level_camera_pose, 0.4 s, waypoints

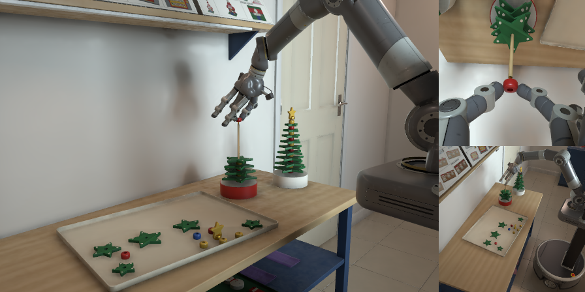R 73 164 1417, -33 88 34, -71 1 -71, 18, tips 0 -24 176, 30 103 172, 0 17 178, -30 103 173. Base. Camera 482, 0 20 98, 100 1 0
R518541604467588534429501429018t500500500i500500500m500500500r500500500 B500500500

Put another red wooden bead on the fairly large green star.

R518559604467588534429500429003t500505498m500494498
